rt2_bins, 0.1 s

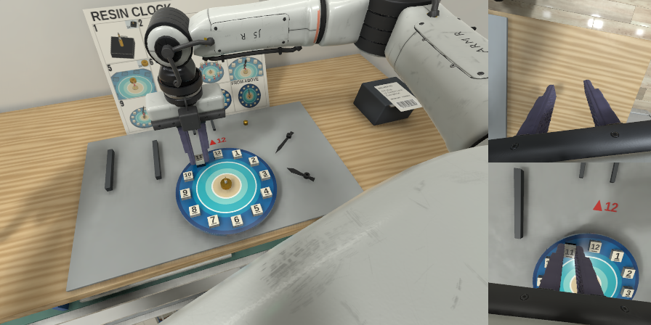R 474 -131 61, 0 0 -100, -27 -96 0, 19. L 505 316 127, 1 0 -100, -5 100 0, 50. Base. Head -32 52. Camera 134 -40 471, 52 -33 -79, -53 -85 0

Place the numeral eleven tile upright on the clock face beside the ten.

0 128 128 125 128 128 128 237 128 128 128 128 128 128 155 128 128 128 128 128
